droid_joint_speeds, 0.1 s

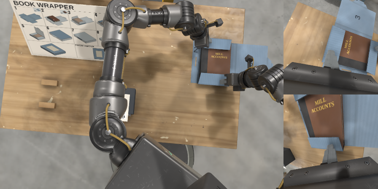R joints 83 6 -104 77 -58 15 -54, 503 23 46, -20 35 -91, 56 -72 -40, 0. L joints 79 37 -100 88 -43 -2 -95, 612 179 47, 26 -44 -86, -80 -60 6, 0. Torso joints 805. Base. Camera 169 208 1270, 6 5 -100, 60 -80 0

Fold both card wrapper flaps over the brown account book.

[-0.07, 0.00, 0.05, -0.24, 0.04, 0.22, -0.01, 1.00, -0.14, 0.19, 0.02, 0.17, 0.37, -0.01, -0.41, 1.00, 0.000, 0.000, 0.000, 0.00]
